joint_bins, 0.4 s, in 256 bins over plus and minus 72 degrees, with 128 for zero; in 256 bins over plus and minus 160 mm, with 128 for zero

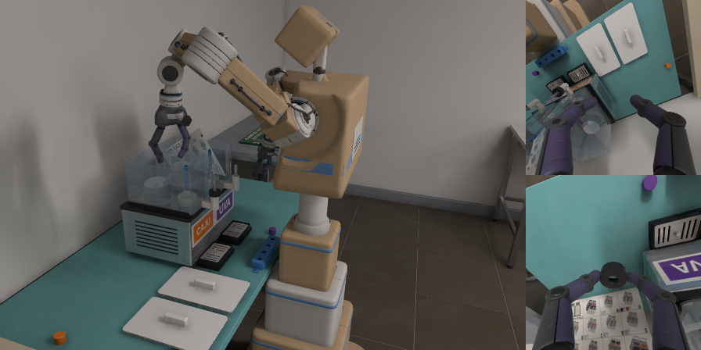R joints 93 35 -122 135 -73 -33 116, 295 -273 201, 25 -7 -97, 29 96 0, 34, tips 0 -26 146, 0 25 146. L joints 150 45 -128 115 -77 36 37, 348 330 474, 8 -3 -100, 42 91 0, 48, tips 0 33 146, 0 -32 146. Torso joints 590. Base. Camera -260 1303 868, 30 -88 -37, -94 -34 3

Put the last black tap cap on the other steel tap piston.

156 108 135 132 131 157 138 39 128 128 128 128 128 128 128 128 128 128 128 128 128 99 128 128 128 128 128 128 128 128 128 128
